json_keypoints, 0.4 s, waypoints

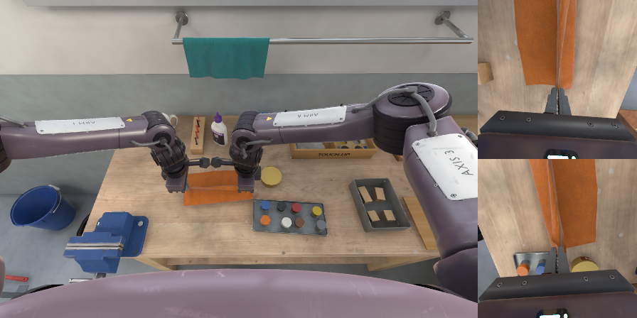R 455 -20 81, 3 0 -100, 100 -1 3, 2. L 454 183 81, 3 0 -100, -100 0 -3, 2. Base. Head 0 56. Camera 128 1 738, 56 0 -83, 0 -100 0
{"right": {"points": [450.9, -20.1, 200.8, 443.7, -19.5, 80.6, 465.4, -19.7, 81.2]}, "left": {"points": [450.7, 183.0, 200.7, 443.4, 182.8, 80.4, 465.4, 182.7, 81.1]}, "base": [0.0, 0.0, 0.000], "head": [-0.001, 0.978]}

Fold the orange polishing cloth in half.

{"right": {"points": [494.2, -23.6, 177.0, 483.5, -23.4, 57.1, 503.5, -23.6, 57.0]}, "left": {"points": [493.6, 181.7, 176.3, 483.4, 182.7, 56.3, 503.4, 182.6, 56.3]}}
